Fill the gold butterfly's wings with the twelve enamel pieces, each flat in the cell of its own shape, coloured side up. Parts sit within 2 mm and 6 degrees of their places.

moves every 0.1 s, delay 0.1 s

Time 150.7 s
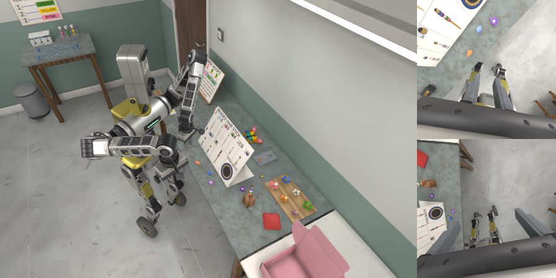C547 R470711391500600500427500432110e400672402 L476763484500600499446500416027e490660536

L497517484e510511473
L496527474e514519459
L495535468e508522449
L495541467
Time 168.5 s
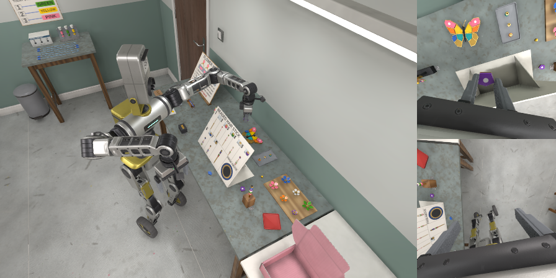C547 R470711391500600500427501432110e400672402 L561758534500600499497499400031e513715586

L523545530500481500500
L519550525501481499500
L514553518501482499500
L510556513500483500500
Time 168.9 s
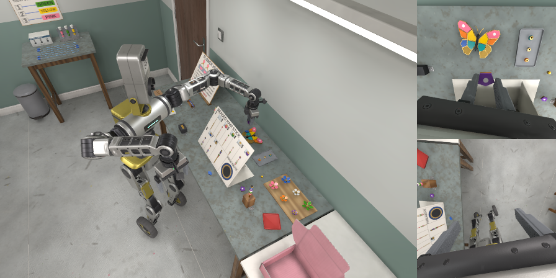C547 R470711391500600500427501432110e400672402 L570779547500600500527500404031e511720589

L506558509500484500500e504507493
L504557506500486499500e507508491
L502552502500488499500e507508489
L500546501500490500500
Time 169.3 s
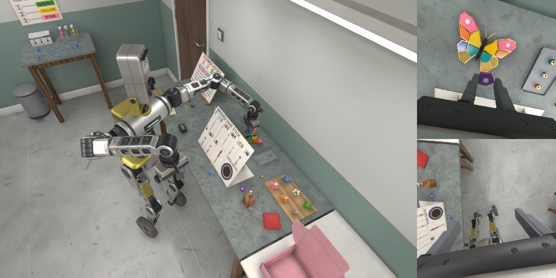C547 R470711391500600500427500432110e400672402 L573804551500600500548500413031e514724585

L499535500500493500500
L499526499500496499500
L499513499
hold
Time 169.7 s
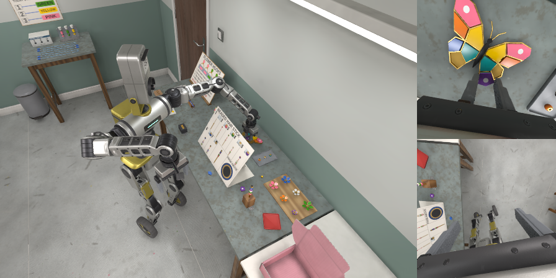C547 R470711391500600500427500432110e400672402 L572819551500600500557500418031e517728581

hold
L500500500
hold
L499502499
L499503498
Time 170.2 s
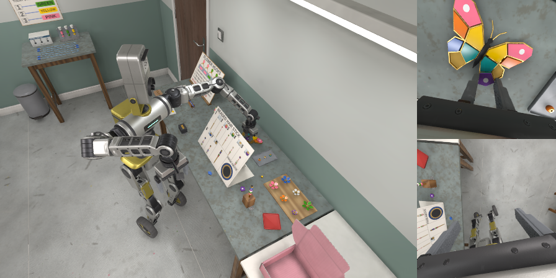C547 R470711391500600500427500432110e400672402 L572819551501600500556500417031e517728580

L499504498
L499504499
L498505499
L498505499
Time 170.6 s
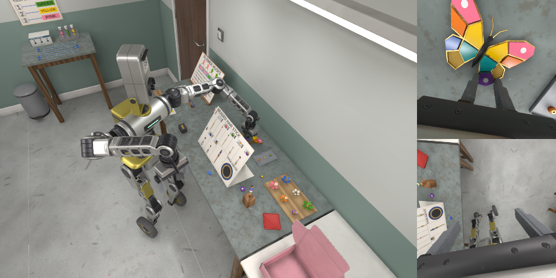C547 R470711391500600500427500432110e400672402 L572821550501600500556500417031e517729580

L499504499
L500503500
hold
hold
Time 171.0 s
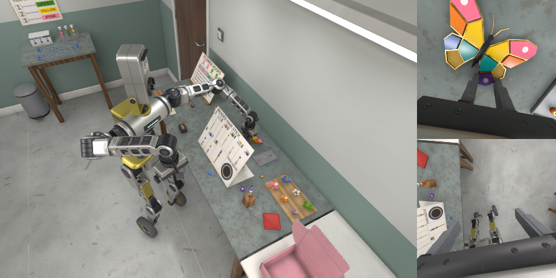C547 R470711391500600500427501432110e400672402 L571822550501600500556500417031e517729580

L500500500
L500498500
L500498500
L499499501
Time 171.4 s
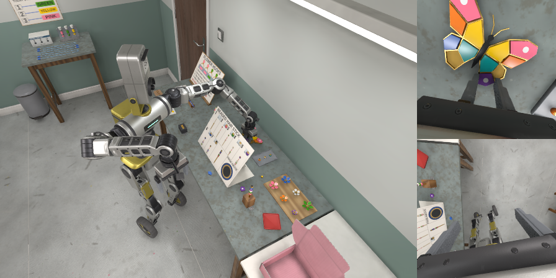C547 R470711391500600500427500432110e400672402 L571822550501600500556500417031e517730580

L499501501
L500502500
L500502500
hold
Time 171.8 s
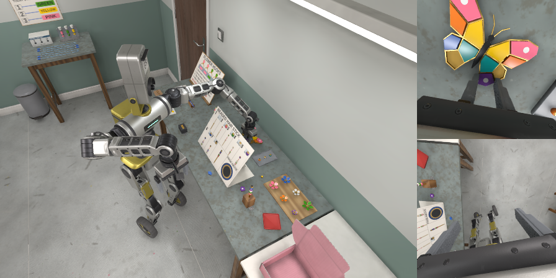C547 R470711391500600500427500432110e400672402 L571823550501600500556500417031e517730580

hold
L500501500500500500510
L500501500500500500505
hold
hold
